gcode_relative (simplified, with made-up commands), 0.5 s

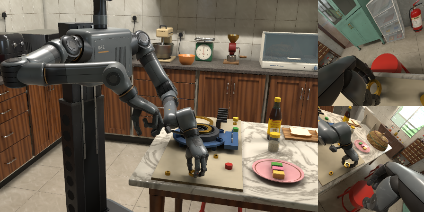R 564 -250 264, 0 0 -100, 71 70 0, 30, tips 17 23 123, 26 70 125, 6 70 124, -13 40 66. L 621 -25 43, 0 -1 -100, -92 38 0, 35, tips 15 -16 124, 25 -67 125, 6 -69 125, -14 -43 56. Base. Camera 1270 -1042 681, -61 74 -29, 77 64 2

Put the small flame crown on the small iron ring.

T1 G91 G1 X-0.4 Y-0.8 Z0.0 A0.0 B0.0 C0.0 S30.7
T2 G91 G1 X-6.2 Y9.7 Z3.1 A0.0 B0.0 C0.0 S20.4
